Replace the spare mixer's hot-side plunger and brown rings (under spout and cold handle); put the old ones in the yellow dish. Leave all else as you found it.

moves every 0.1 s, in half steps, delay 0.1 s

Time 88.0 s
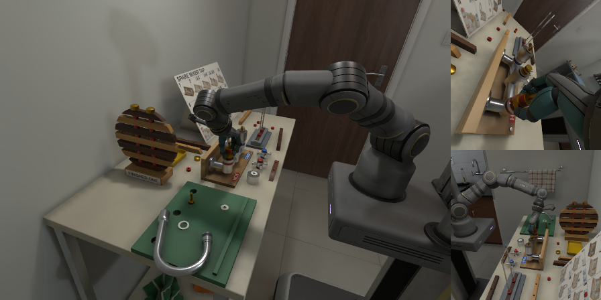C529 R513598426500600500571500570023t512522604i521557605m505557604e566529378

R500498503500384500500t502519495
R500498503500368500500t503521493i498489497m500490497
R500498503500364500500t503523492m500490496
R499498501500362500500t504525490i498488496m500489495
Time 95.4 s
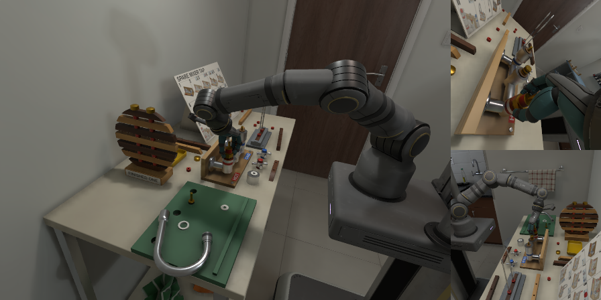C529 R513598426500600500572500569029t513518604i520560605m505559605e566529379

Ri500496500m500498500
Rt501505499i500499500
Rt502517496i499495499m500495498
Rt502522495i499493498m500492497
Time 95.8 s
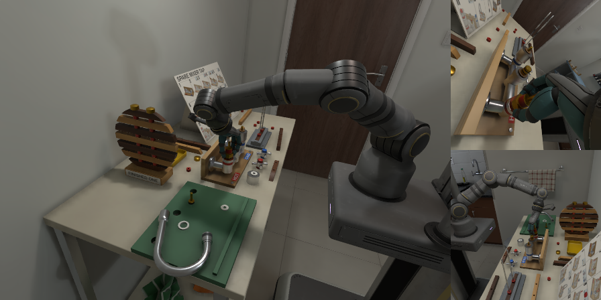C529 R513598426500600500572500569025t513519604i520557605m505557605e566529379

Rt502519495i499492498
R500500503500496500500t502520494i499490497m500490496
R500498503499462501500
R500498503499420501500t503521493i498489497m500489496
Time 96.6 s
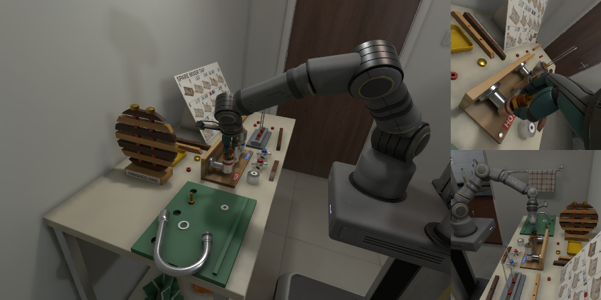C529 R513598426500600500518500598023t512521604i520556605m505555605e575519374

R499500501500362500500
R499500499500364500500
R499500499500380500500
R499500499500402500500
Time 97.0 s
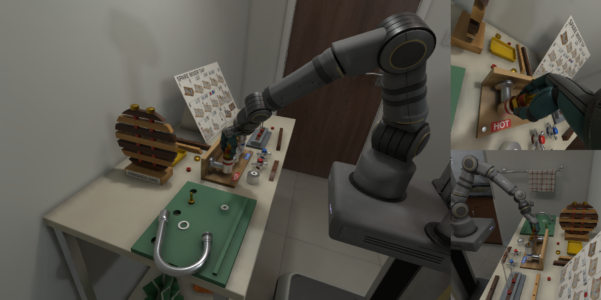C529 R513598426501600500438501578022t513521604i520557605m505555605e589504384

R499500499500418500500
R499502499500428500500
R499500499499434501500
R499500499500440500500e524496587
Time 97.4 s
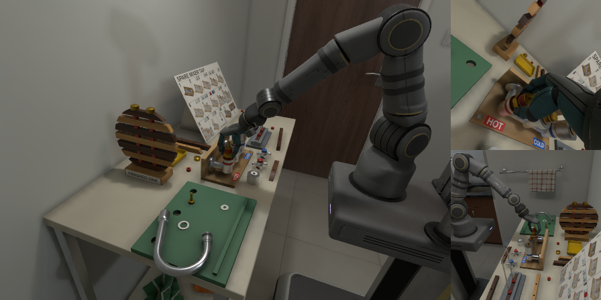C529 R513598426501600500412501548022t513522604i520557605m505556605e593501394

R499500499500444500500
R500500497499446499500e520506581
R500500497497446500500
R500502497496432499500e520522597
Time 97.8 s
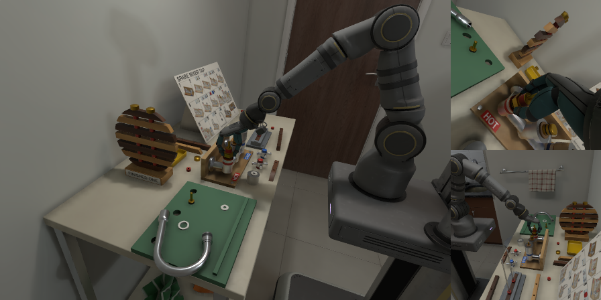C529 R513598426501600501401501514022t513522604i520557605m505556605e598501411

R498500496497410500500
R498500496497388500500
R498498496496374502500
R500498497496366502500e479582608
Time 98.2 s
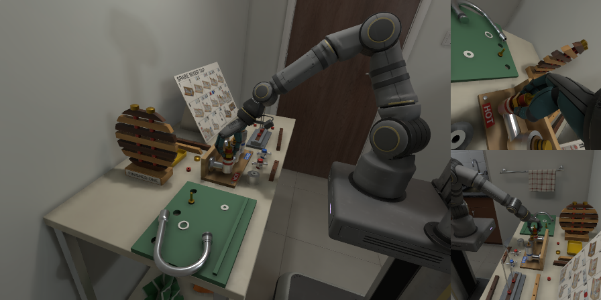C529 R513598426501600502405502468022t513522604i520557605m505556605e600505424

R500498497496364499500
R500500497496362499500
R503500497497362497500
R503500497499362499500
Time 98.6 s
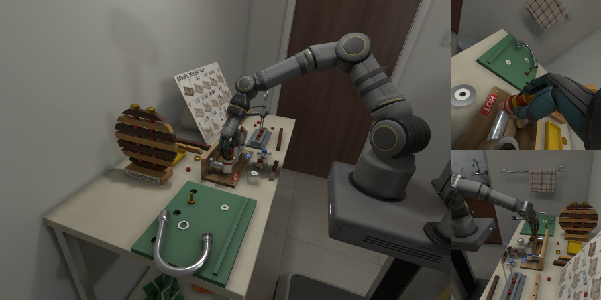C529 R512598426499600501462501407022t513521604i520557605m505555605e592522441

R503500497499362499500
R504500498500386497500
R504500498498426496500
hold
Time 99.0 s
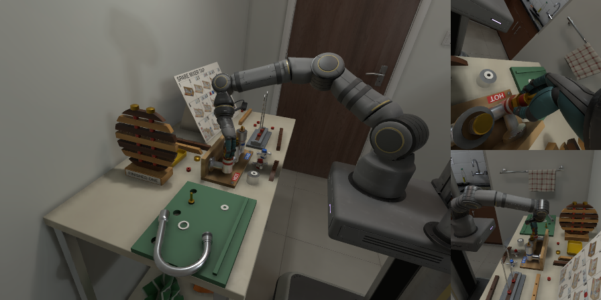C529 R512598426499600500527501404022t514521604i520557605m505555605e579534439

hold
hold
hold
R503500500501498499500t501520494i499490497m499491496
Rt500507498i500497499m500497499
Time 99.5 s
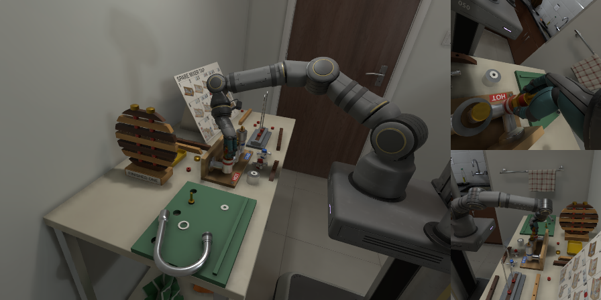C529 R512598426499600500532500405022t514521604i520557605m505555605e577536439

Rt500499500i500501500m500501500
R503500500499508499500t500499500i500501500
R503500500499542499500t500499500i500502500m500502500
R503500500500582500500t500499500i500503500m500503500
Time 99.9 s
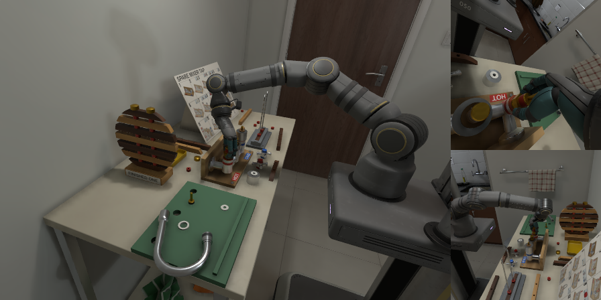C529 R512598426500600500531501405027t513519605i520558605m505557605e578535439

R501498501500610500500t500496500i500505500m500506500
R503498500500624500500i500503500
R501498501499628501500
R501500501499630501500t499500500
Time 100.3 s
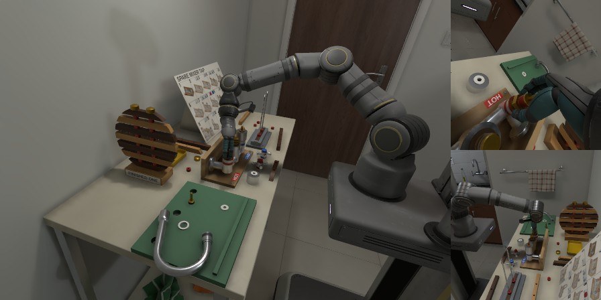C529 R512598426500600501482501402034t513516605i520562605m505562605e588526441

R503500503499630501500t500501500
R501500501500630500500
R501500501500630500500
R500502503500624500500
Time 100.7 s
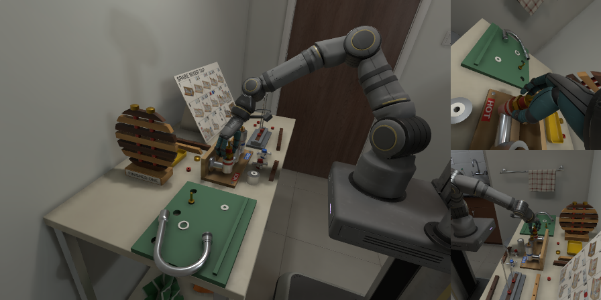C529 R513598426501600501415501447035t513516605i520562605m505563605e600509431

R500500503500606503500
R499496504500582503500
R499496501500566503500
R499496501500558500500e482484419
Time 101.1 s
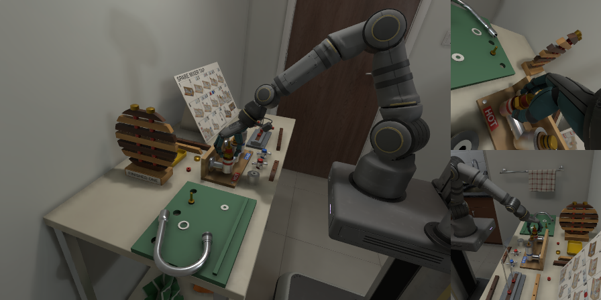C529 R513598426501600500400501498035t513516605i520562605m505563605e599503417

R499496501501548501500
R499494501501532501500
hold
hold
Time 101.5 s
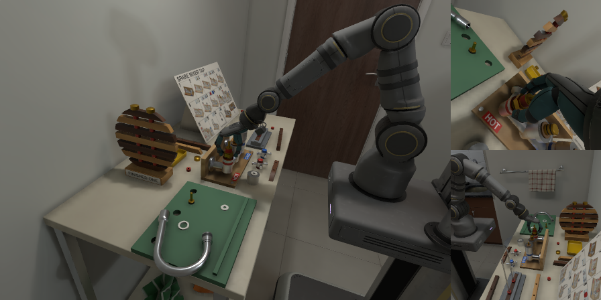C529 R513598426500600500403500525035t513516605i520562605m505563605e597501406

hold
hold
Rt500502500i500499500m500498500
Rt500505500i500495500m500495500
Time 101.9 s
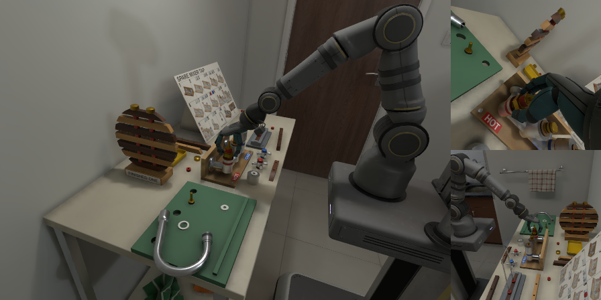C529 R513598426500600500404500528034t513516605i520562605m505563605e596500404

Rt500505500
Rt500505500i500495500m500495500
Rt500499500i500495500m501500500
Rt500503499i499499500m500498499
Rt501514497i499495499m500494498
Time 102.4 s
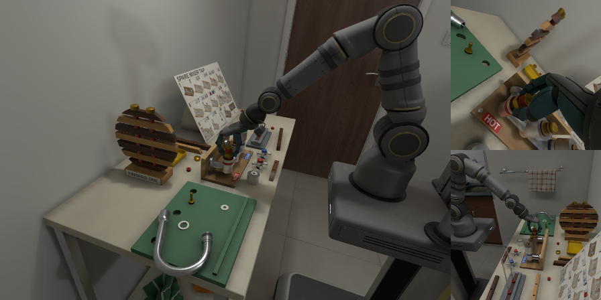C529 R513598426500600500404500528025t513520604i520557605m505558605e596500404

Rt502521494i498492498m500490497
Ri499492497m500491497
R499502501499486499500t502520494i499490497m500490497
R499502501499470499500t502520494
R499500501500454500500t502522493i498490497m499489496e517510570
R500500500499448501500t502524492i498488497m499488496
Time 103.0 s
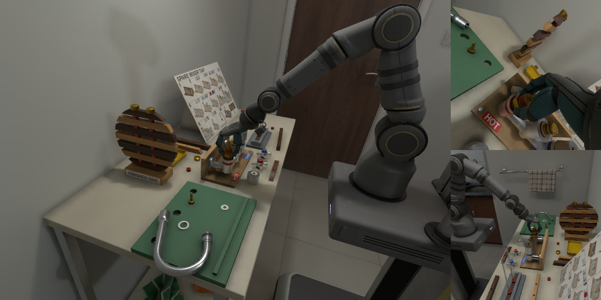C529 R513598426501600500402501522024t513521604i521557605m505557605e597501408

R499500499499440501500t503526490i498487496m500487495e516518577
R499500499499420501500
R497498500499396501500m500488495
R499498499499376501500
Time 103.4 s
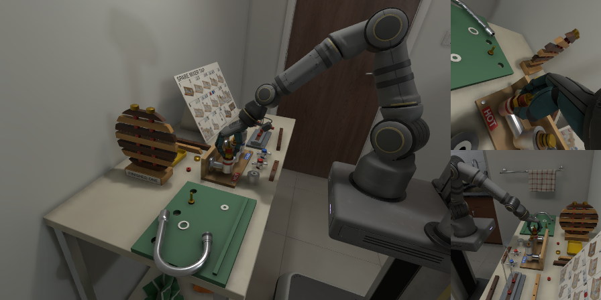C529 R513598426501600501402501482023t513521604i520557605m505557605e600505425

R499498499499368501500
R499498499499366501500
R500498500497366500500
R500500500499366499500
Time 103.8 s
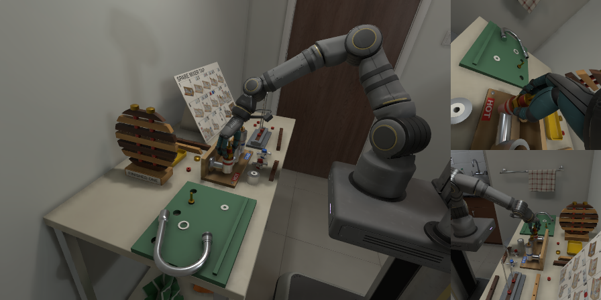C529 R513598426500600501431501428023t513521604i520556605m505556605e597515437

R500500500499374499500
R500498500500408500500
R501496499
R501496499501480499500
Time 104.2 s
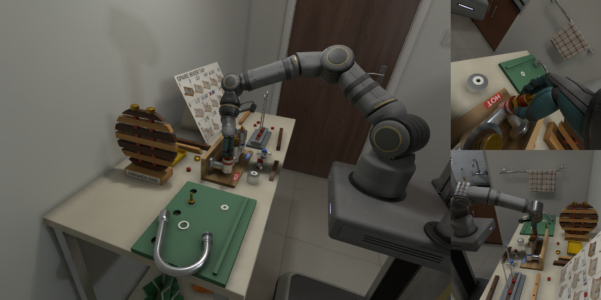C529 R512597426499600500497500400023t514521604i521556605m505556605e584529441

hold
hold
hold
hold
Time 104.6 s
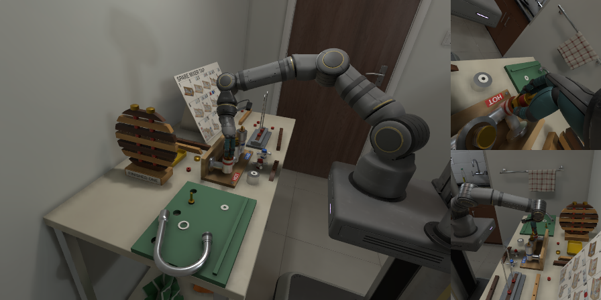C529 R513597426500600500502500400023t514521604i521556605m505556605e584530441

Rt501526491m500489496
hold
R501498499
hold
hold
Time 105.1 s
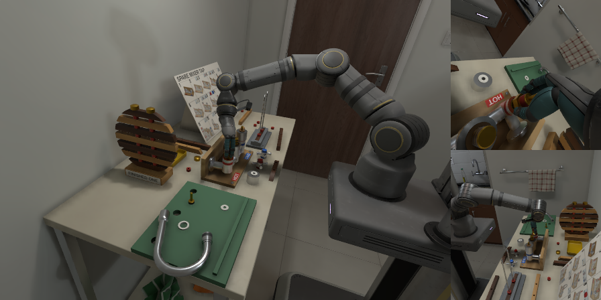C529 R513597426500600500502500400023t513521604i521556605m505556605e584530441

Rt502524492i498488497m500490496
Rt502526490i498487496m500489495
hold
R500496500t502524492i498488496m500490496
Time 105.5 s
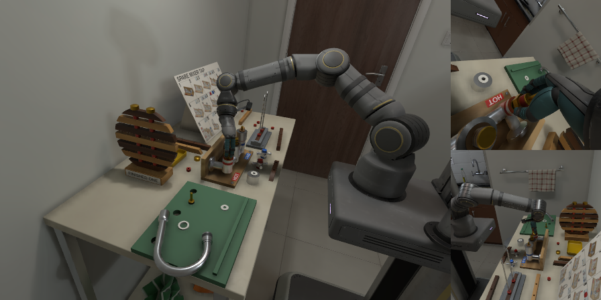C529 R513597426500600501502501400023t512521604i521556605m504556605e584529441

R500484500t503526491i498487496m500489496
R501468499
R501438499t502519494i498491497m501492497
R508418497500502500500t502518495
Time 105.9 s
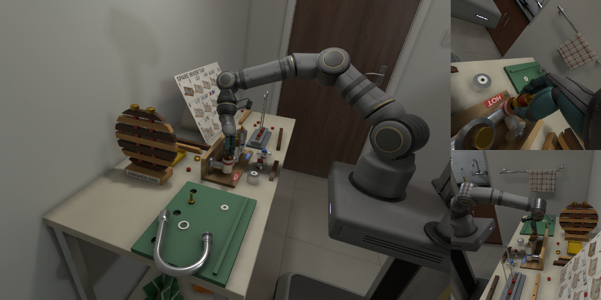C529 R513594426500600500502500400023t512521604i521556605m505557605e584528440

R537428477499512501500t502520494i498490497m500491497
R573458456499526501500t502523493i498488497m500490496
R601496441500538500500t502525491i498487496m499488495
R612526434499544499500t502526490
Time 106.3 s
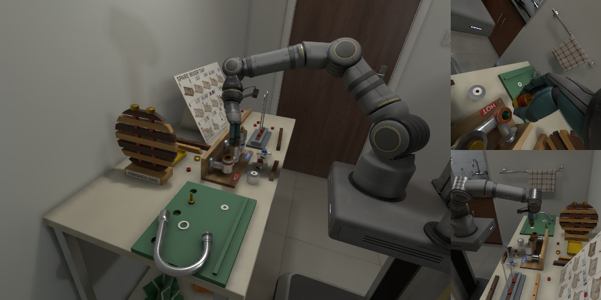C529 R519584422499600500494500400023t513521604i520557605m505557605e596516437

R606558437500544497500
R595580444500540497500i498486496
R576602456
R557614468499514499500
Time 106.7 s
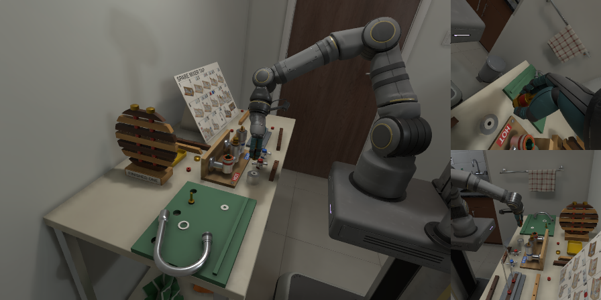C529 R536593411500600501471500404023t513522604i521557605m504557605e609507432

R533612482
R518598489
R507564495
hold
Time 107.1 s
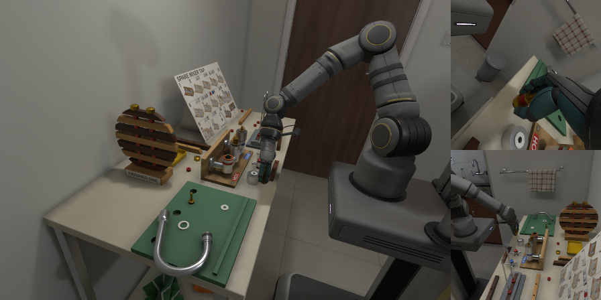C529 R542609408500600500467500406023t513522604i521557605m504557605e607511437

R500510500
R500502500
hold
hold
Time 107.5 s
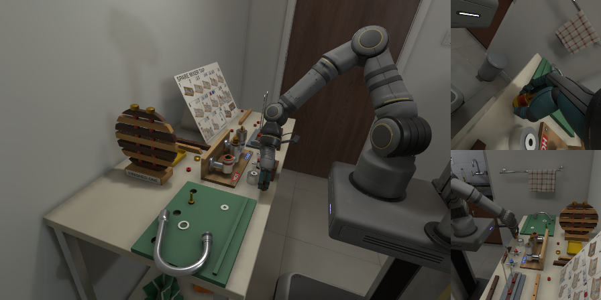C529 R542613408500600500467500406023t513522604i521557605m504557605e605514439

R500506500
R500514500
R499520501
R499520501
R499514501
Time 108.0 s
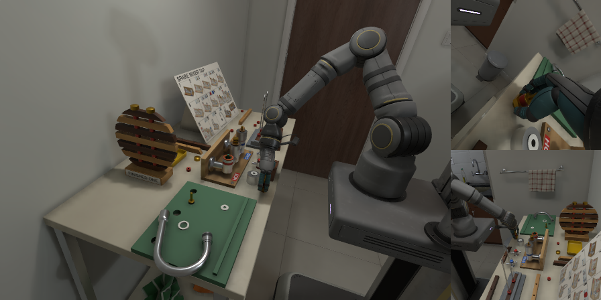C529 R542615408500600500467500406023t513522604i521557605m504557605e604515440

hold
hold
hold
Rt501513497i499492498m500494498
Rt500501500i500500501m500499500
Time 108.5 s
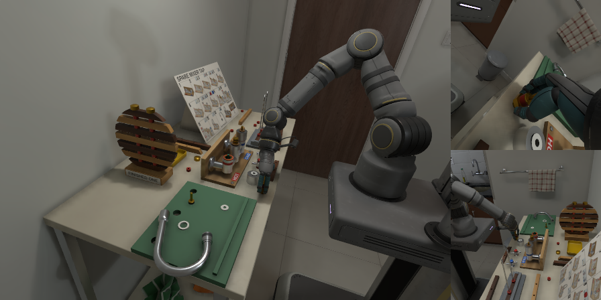C529 R542617408500600500467500406023t513522604i521557605m504557605e603516441

Rt500499500i500501500m500501500
Rt500499500i500502500m500502500
Rt500499500i500502500m500502500
Rt500498500i500503500m500503500
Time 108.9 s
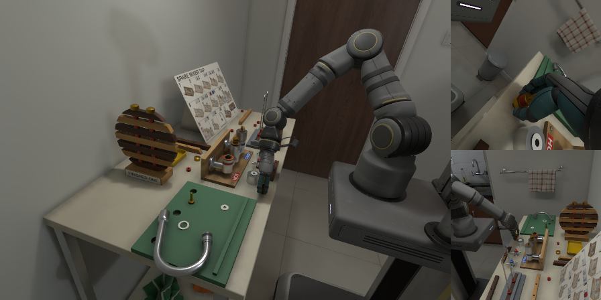C529 R542617408500600500467500406027t512519604i521558606m504558605e603516441

Rt500492500i500508500m500508500
Ri499507499m501507500
Rt500495500
hold
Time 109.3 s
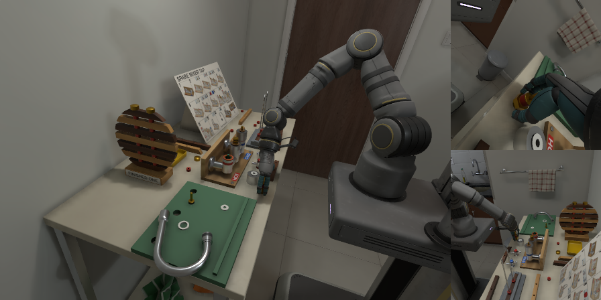C529 R542617408500600500467500406041t512513604i520566605m505566605e603516441

hold
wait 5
R500482500
R500452500
R501422501
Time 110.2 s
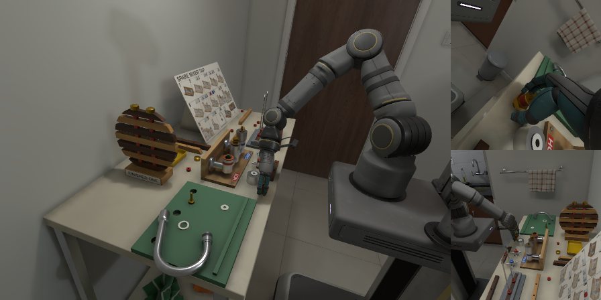C529 R542617408500600500467500406043t512512604i520567605m505567605e603515440

R500400503
R501410501
R500442500500500500500
R500474500
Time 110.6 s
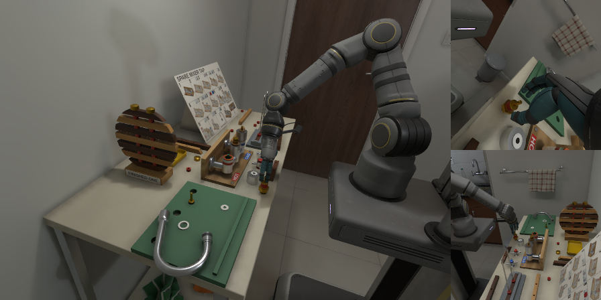C529 R542601408500600500467500406043t512512604i520567605m505567605e610507432

hold
hold
hold
hold
hold
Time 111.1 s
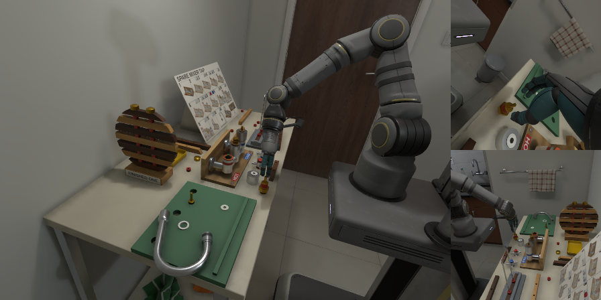C529 R542600408500600500467500406043t512512604i520567605m505567605e611506432

R499500501
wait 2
R499498501i500501501m500499500
Rt500495501i498507502m499492497
Rt500487501i496514501m499476482
R499500501t501481499i495518498m500472466
Rt501483498i495515497m501481467
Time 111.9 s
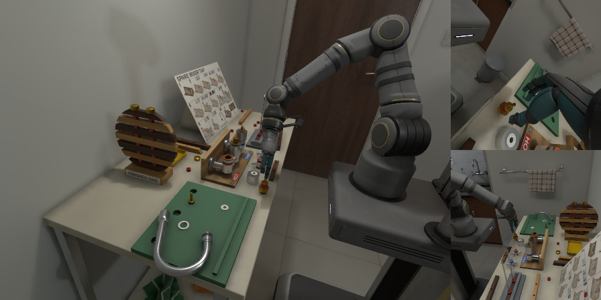C529 R542599408500600500467500406049t512501605i517580606m504544588e611507432

Rm501492478
Ri498503499m501498489
Rm500499494
hold
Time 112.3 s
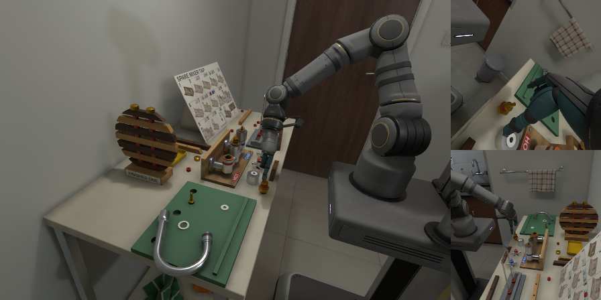C529 R542600408500600500467500406060t513490603i513589604m505536564e611507432

R493490505500504500500t500508500i500495501
R479476514500512500500t500511497i500490499
R459466527500530500500t500513493i500485491
R435468541500550500500t500513487i500486486
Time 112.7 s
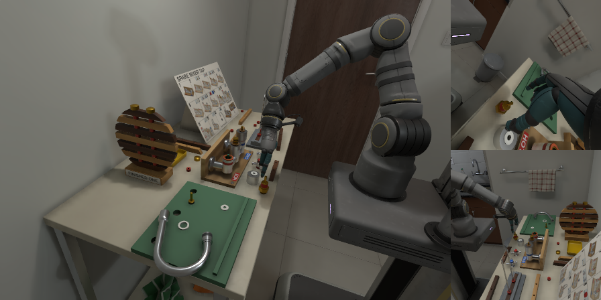C529 R540598409500600500464500407047t513499603i513580604m505536563e611506431

R416474553500568500500t500511489i500490488
R402478559501576501500t500511493i500491495
R399480562501580501500t500510497i501490499
R399480562501582501500t501512499i501488500
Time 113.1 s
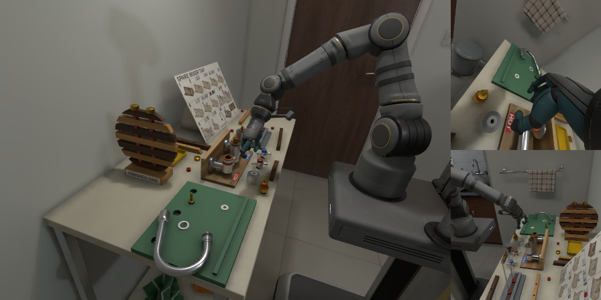C529 R527593418501600500433501426025t513513591i513565592m505536563e609505429

R412490555501570501500t500503500i500499500
R434510540501550501500t500504499i501496498m500500498
R459522524501530501500t500497500i501497500m500501500
R481522512t500501500i500496500
